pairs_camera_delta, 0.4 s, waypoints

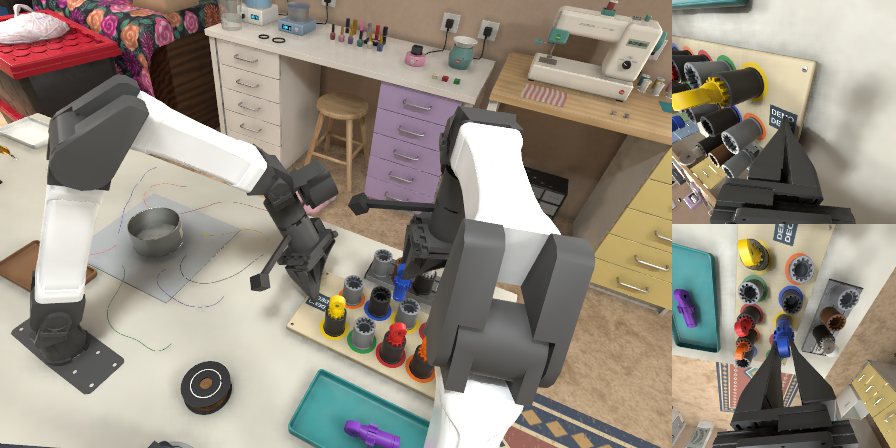R 111 73 640, -7 74 67, 1 -67 74, 17. L -41 133 739, 41 81 42, -76 4 65, 0. Camera 620, 8 -74 -66

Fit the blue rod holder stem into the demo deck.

R: position x=-24 y=-9 z=+20 rotation rx=-0.4 ry=-0.6 rz=-0.4 grip=-10 | L: position x=+0 y=+0 z=+0 rotation rx=+0.0 ry=+0.0 rz=+0.1
